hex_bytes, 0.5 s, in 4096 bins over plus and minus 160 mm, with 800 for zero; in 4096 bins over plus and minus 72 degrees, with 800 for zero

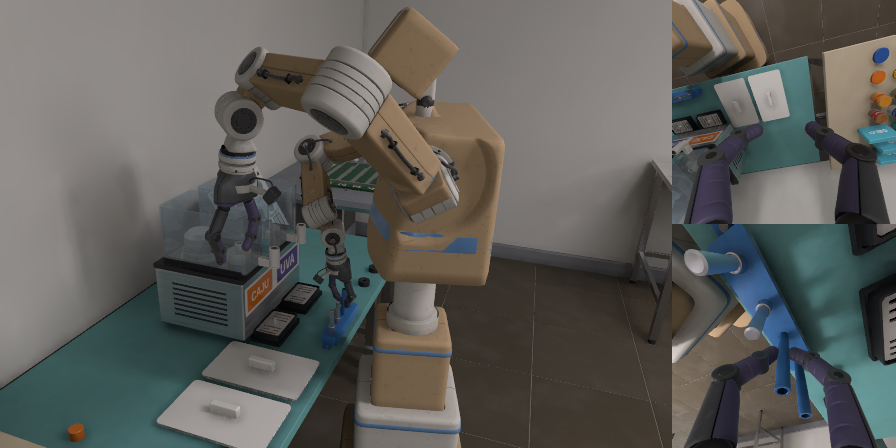R 42 796 1392, 16 98 14, -65 -1 76, 8, tips 0 -13 146, 0 12 146. L -166 394 859, -8 100 4, -50 0 -86, 48, tips 0 33 146, 0 -32 146. Base. Camera 868, 1 37 93, 100 -3 0

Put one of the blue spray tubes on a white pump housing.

76E8205728228028A2FFF8008008008008008008028048018008008009D1800800800800800800800800800
